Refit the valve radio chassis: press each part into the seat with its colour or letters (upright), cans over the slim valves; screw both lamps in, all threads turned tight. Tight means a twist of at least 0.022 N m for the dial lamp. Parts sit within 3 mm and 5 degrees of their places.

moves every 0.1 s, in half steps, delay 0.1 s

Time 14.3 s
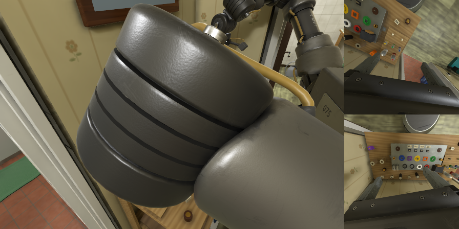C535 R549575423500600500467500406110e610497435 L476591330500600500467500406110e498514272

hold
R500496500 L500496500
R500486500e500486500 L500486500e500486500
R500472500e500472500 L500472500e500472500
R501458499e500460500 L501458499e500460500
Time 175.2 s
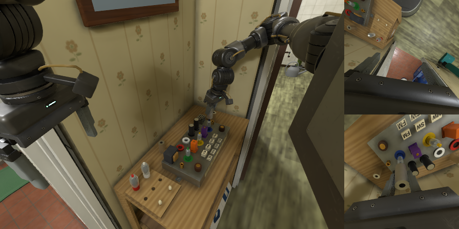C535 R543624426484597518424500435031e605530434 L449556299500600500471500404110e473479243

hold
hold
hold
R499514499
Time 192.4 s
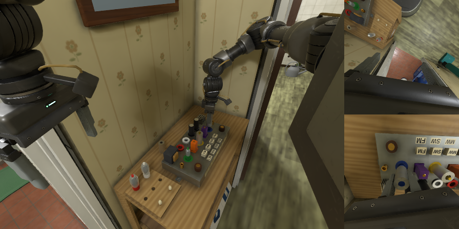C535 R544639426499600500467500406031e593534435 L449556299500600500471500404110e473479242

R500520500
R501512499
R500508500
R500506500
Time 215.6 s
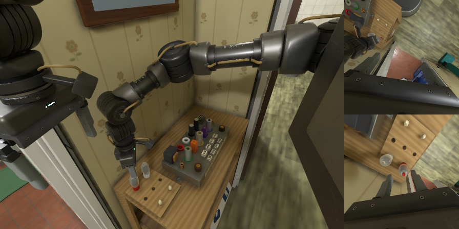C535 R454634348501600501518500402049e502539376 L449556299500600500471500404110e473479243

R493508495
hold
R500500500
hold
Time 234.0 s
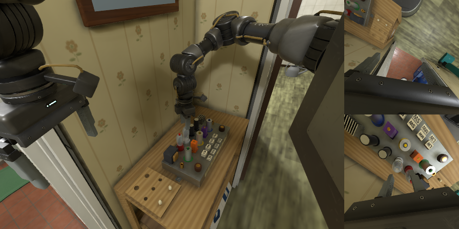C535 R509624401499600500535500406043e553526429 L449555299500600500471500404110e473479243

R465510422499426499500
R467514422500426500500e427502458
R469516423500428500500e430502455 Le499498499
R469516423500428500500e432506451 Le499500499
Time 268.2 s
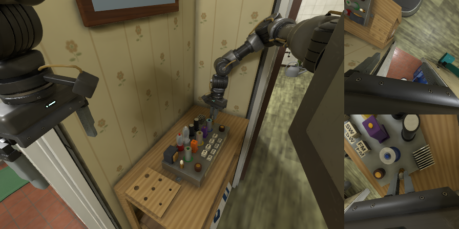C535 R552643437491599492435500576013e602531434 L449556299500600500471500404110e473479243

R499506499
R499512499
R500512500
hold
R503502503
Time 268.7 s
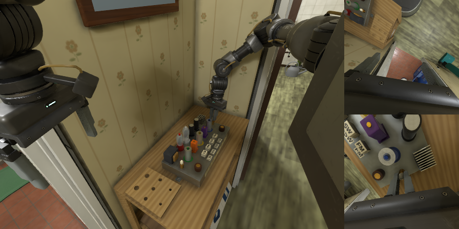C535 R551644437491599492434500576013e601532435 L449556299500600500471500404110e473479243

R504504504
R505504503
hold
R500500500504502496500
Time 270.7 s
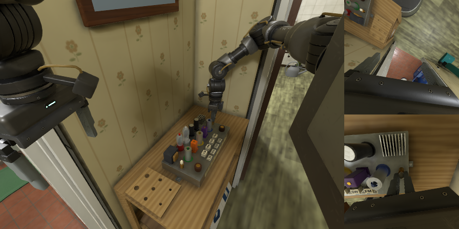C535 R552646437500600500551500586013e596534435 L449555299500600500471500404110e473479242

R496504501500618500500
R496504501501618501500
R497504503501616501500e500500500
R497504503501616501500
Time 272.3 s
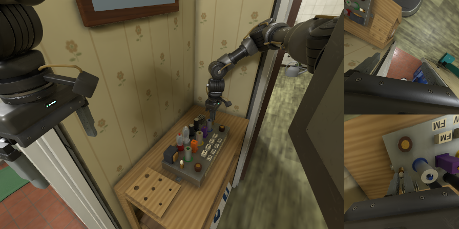C535 R551646438500600501433500426013e598536435 L449556300500600500471500404110e473479242

R502500496499570501500
R502500496500528500500
hold
hold
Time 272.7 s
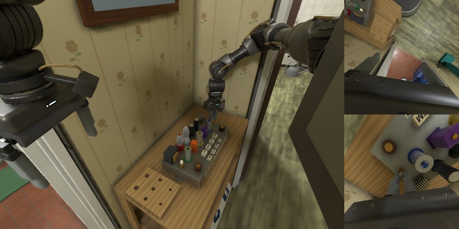C535 R552646438500600501408500460013e598536435 L449556300500600500471500404110e473479243

R502500496497498500509
hold
hold
hold
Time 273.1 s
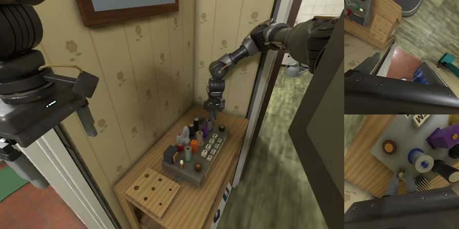C535 R552646437500600500408500460022e598536435 L449556300500600500471500404110e473479242

R499498499500490500500
R497498500500450500500
R497498500500408500500
R500500500500384500500e496494501
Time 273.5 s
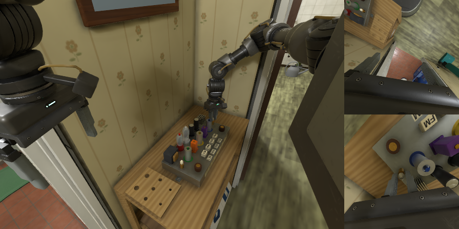C535 R551646437500600500420500440022e598536435 L449556299500600500471500404110e473479242

R501500499500378500500
R500498500500378500500
R499500499500378500500
R500500500501378501500
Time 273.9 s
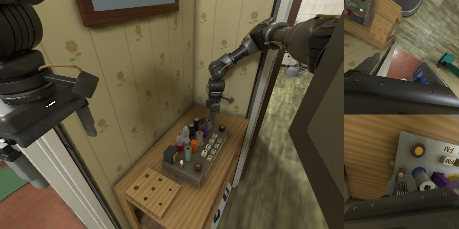C535 R552646437500600500484500401022e598535435 L449555299500600500471500404110e473479242

R500500500501380501500
R501498499500380500500e499494501
R501498499501378499500
R499498499500378500500
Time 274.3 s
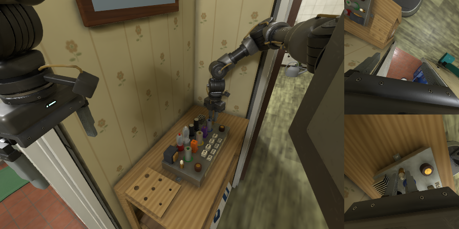C535 R552646437500600500573500432022e598535435 L449556299500600500471500404110e473479242

R500500500500380500500
R500500500500380500500
R500500500500380500500e496494501
R500500500500380500500
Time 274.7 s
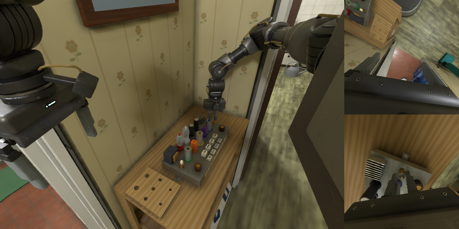C535 R552646437500600500599500512022e597535435 L449555299500600500471500404110e473479242

R500500500501378501500
R501500499501378501500
R500498500500378500500
R500498500500380500500
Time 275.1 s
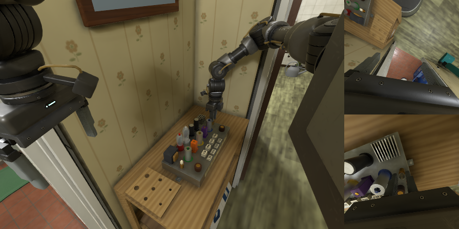C535 R552646437500600500555500584022e597534435 L449556299500600500471500404110e473479243

R500500500500386500497e496494501
R500500500500426500500
hold
R501500499500496500497
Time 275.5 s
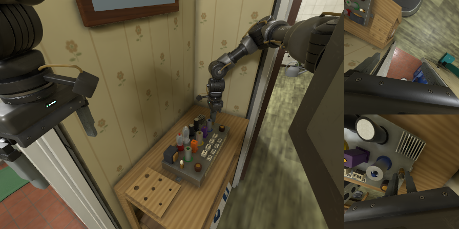C535 R551646437500600500493500600019e596533435 L449556299500600500471500404110e473479243

hold
R500500500500502500497
hold
R500498500500500500497
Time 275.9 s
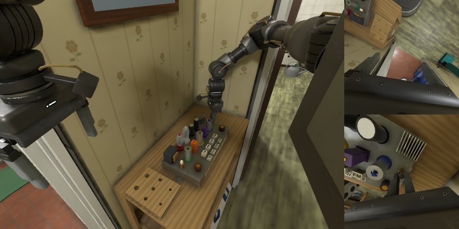C535 R552646437500600500493500600014e596533435 L449555299500600500471500404110e473479243

hold
hold
R500498500501508499500
R500500500501550499500
R500500500500594500500
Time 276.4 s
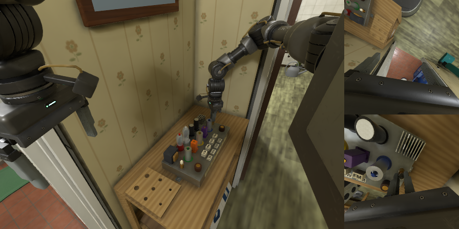C535 R552646437500600500495500600013e596533435 L449556299500600500471500404110e473479242

R500500500501616501500
R499500499500620500500
R499500499500622500500
R499500499500622500500
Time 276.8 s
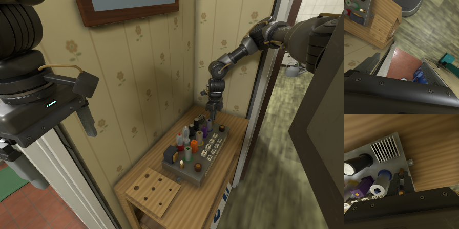C535 R552646437500600500572500569013e597534435 L449555300500600500471500404110e473479243

R499500499500622500500e496498501
R499500499500622500500
R499500499500622500500
R499500499500622500500
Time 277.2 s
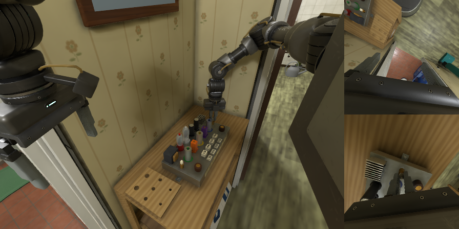C535 R552646437500600500599500488013e597534435 L449556299500600500471500404110e473479243

R499500499500622500500
R499500499500622500500
R499500499499622501500
R499500499499622501500
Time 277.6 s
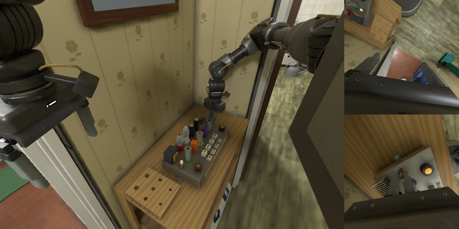C535 R552646437500600500554500416013e597535435 L449555300500600500471500404110e473479243

R499500499500622500500e496496501
R499500499500620500500
R497500500500622500500
R497500500499622501500
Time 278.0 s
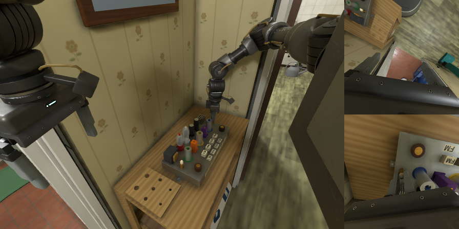C535 R552646437500600500470501404013e597535435 L449555299500600500471500404110e473479242

R497500500499622501500
R497500500501614501500
R497500500501572501500
R497500500500528500500
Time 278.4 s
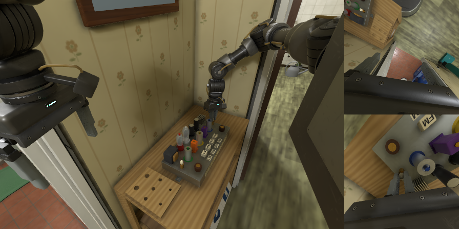C535 R552646437500600501410501457013e598536435 L449555299500600500471500404110e473479242

hold
hold
R497500500500500503509
hold
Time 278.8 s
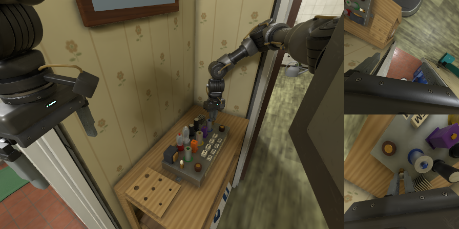C535 R552646437501600500407501462013e597536435 L449555299500600500471500404110e473479242

hold
R503500500
R503500500500490500500
R501500499500450500500
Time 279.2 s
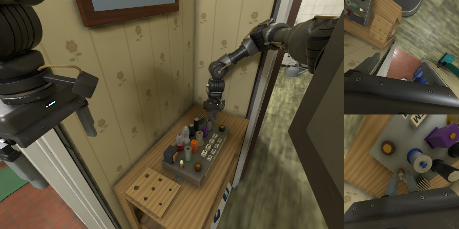C535 R551646437500600500407500462022e598536435 L449556299500600500471500404110e473479242

R501500499500406500500
R500500500500382500500
R500500500501380499500e496494501
R500498500501378499500
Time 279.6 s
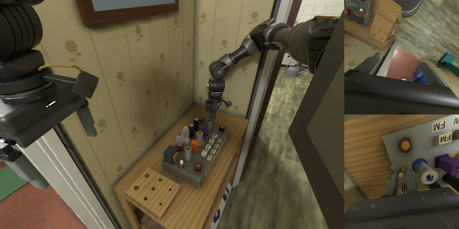C535 R551646437500600500451500413022e598536435 L449556299500600500471500404110e473479242

R499498499500378500500
R501500499500378500500
R500500500500378500500
R500498500500378500500
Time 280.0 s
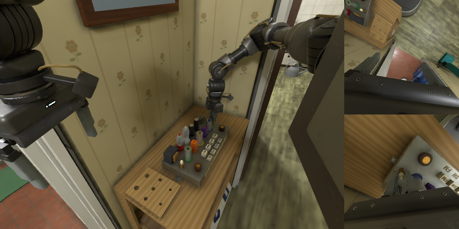C535 R552646437500600500535500406022e597535435 L449556299500600500471500404110e473479242

R500498500500378500500e496496501
R500500500500376500500
R499500499500378500500
R501500499500380500500
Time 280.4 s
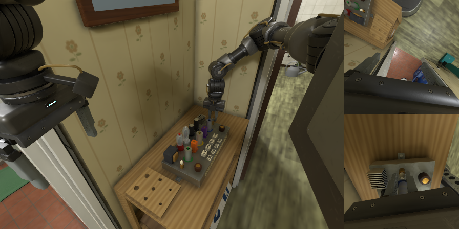C535 R551646437500600500595500468022e597535435 L449556299500600500471500404110e473479242

R500498500500378500500
R500498500500376500500e496494501
R500500500501378501500
R499500499501380501500
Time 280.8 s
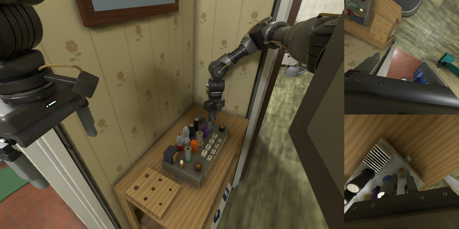C535 R551646437500600500585500553022e596534435 L449555299500600500471500404110e473479242

R501500499500380500500
R500498500500380500500
R500498500500386500497
R500500500500428500500
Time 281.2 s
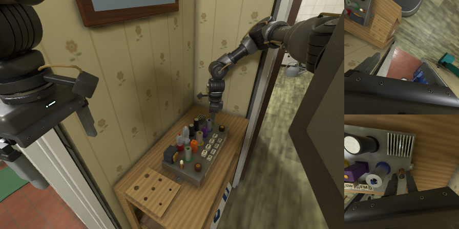C535 R552646437500600500515500599022e597534435 L449556299500600500471500404110e473479242

R500500500500472500500
R500500500500494500497
hold
R500500500500500500497
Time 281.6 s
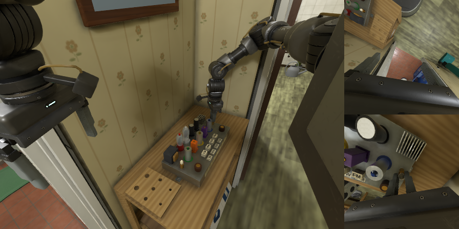C535 R552646437500600500492500600017e596534435 L449556299500600500471500404110e473479242

hold
R501500499500502500497
hold
hold
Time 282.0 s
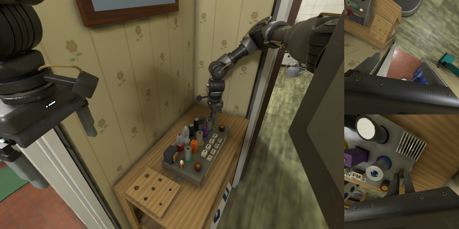C535 R551646437500600500493500600013e596534435 L449556299500600500471500404110e473479242

R500500500500508500500e496496501
R500500500500548500500e496494501
R500500500500592500500
R501500499500618500500
